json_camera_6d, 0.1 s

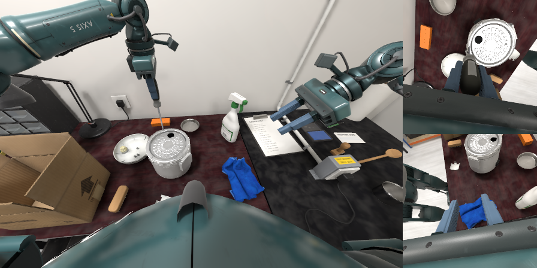R 212 -30 365, -71 51 49, -5 -74 68, 42. L -158 -141 454, 0 67 74, 19 73 -66, 28. Base. Head -2 47. Camera 577, 0 -68 -74
{"right": {"position": [0.212, -0.030, 0.365], "rotation": [-0.706, -0.450, -0.547, -0.055, -0.735, 0.675], "gripper": 0.042}, "left": {"position": [-0.158, -0.141, 0.454], "rotation": [0.983, -0.136, 0.127, 0.186, 0.732, -0.655], "gripper": 0.028}, "base": [0.000, 0.000, 0.000], "head": [-0.044, 0.827]}

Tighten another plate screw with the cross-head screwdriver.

{"right": {"position": [0.212, -0.030, 0.365], "rotation": [-0.706, -0.450, -0.547, -0.055, -0.736, 0.675], "gripper": 0.042}, "left": {"position": [-0.160, -0.137, 0.458], "rotation": [0.984, -0.129, 0.122, 0.177, 0.736, -0.654], "gripper": 0.001}, "base": [0.000, 0.000, 0.000], "head": [-0.044, 0.827]}
